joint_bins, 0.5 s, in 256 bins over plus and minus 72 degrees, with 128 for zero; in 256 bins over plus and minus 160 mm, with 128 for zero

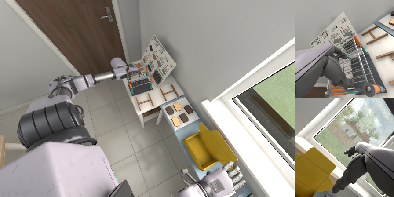R joints -25 3 140 158 40 -165, 427 -211 1128, 62 -24 -74, 75 -7 65, 96, tips 15 -12 123, 26 105 124, 5 106 125, -16 106 122, -40 102 103. L joints -17 56 95 44 -40 12, 423 572 987, 0 6 -100, -100 -4 0, 49, tips 14 -2 125, 24 -88 126, 5 -44 63, -12 -43 55, -28 -40 51. Torso joints 630. Base. Head 55 65. Camera 195 50 1722, 24 35 -90, 82 -57 0

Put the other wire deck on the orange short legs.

128 128 128 128 128 128 255 128 128 128 128 128 128 128 128 128 128 128 128 128 128 128 124 139 130 141 133 130 151 129 130 128 128 124 128 128 128 137 128 130 136 128 130 135 128 128 128 128 128 128
